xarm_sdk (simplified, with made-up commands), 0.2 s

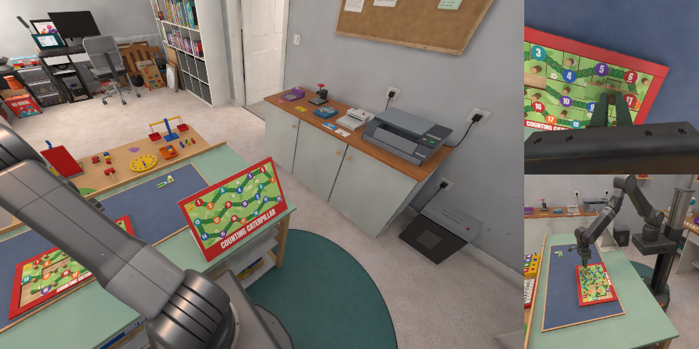R 631 204 843, 0 0 -100, 32 -95 0, 10. Base. Head -38 44. Camera -108 -42 1544, 58 -45 -68, -61 -79 0
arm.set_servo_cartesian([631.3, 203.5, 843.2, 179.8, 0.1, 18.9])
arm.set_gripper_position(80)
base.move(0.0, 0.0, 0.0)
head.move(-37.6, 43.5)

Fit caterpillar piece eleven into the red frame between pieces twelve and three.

arm.set_servo_cartesian([621.6, 266.8, 842.6, 180.1, 0.0, 19.0])
arm.set_gripper_position(0)
base.move(0.0, 0.1, 0.0)
head.move(-37.5, 43.5)
